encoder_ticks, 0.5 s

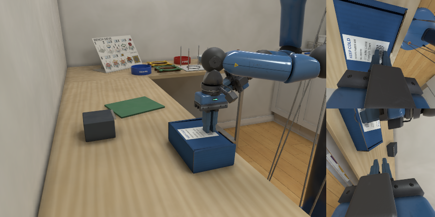R joints -24 -26 125 -35 -47 -49, 449 -152 161, 87 -7 -49, 49 -4 87, 12. L joints -29 30 67 0 -97 -66, 546 -39 83, 0 0 -100, -100 8 0, 11. Torso joints 818. Base. Camera 972 581 432, -36 -86 -35, -92 39 -1
1770,1751,3467,1648,1508,1490,12,1722,2384,2813,2049,949,1295,11,818,0,0,2048

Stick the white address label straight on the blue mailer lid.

1771,1752,3466,1647,1508,1489,12,1723,2386,2853,2050,907,1294,12,818,0,0,2048
